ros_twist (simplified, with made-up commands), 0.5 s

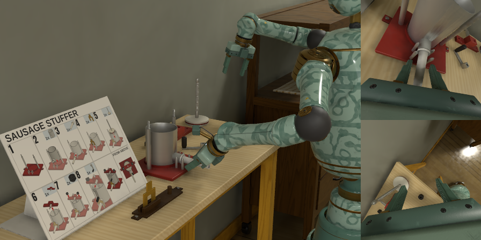R 630 -51 196, 23 13 -96, -39 -90 -21, 71. L 321 495 34, 77 1 -64, 25 -93 28, 42. Base. Camera -858 1684 727, 69 -66 -31, -69 -72 0

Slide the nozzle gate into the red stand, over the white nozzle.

right_twist: {linear: {x: 0.000, y: 0.000, z: 0.000}, angular: {x: 0.00, y: 0.00, z: 0.00}}
right_gripper: {position: 0.071}
left_twist: {linear: {x: -0.029, y: 0.114, z: 0.098}, angular: {x: -0.20, y: 0.38, z: 0.58}}
left_gripper: {position: 0.042}
cmd_vel: {linear: {x: 0.000, y: 0.000}, angular: {z: 0.000}}
